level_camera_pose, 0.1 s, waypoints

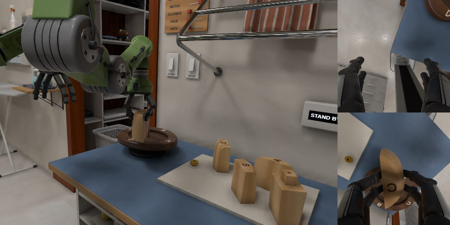R -104 216 900, 0 100 -1, -100 0 4, 34, tips 18 -26 146, 18 24 146, -18 26 146, -18 -26 146. L -418 153 881, 0 100 0, 92 0 -39, 126, tips 18 74 147, 18 -74 147, -18 -74 147, -18 74 147. Base. Camera 403, 1 21 98, 100 -4 0
R474554475500600499400500504034t500500500i500500500m500500500r500500500 L396538470500600500592500461126t500500500i500500500m500500500r500500500 B500500500

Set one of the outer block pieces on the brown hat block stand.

R459554502500600500408500540020t500531486i500459478m500459479r500543478 L395538470500600500592500461126 B501500501
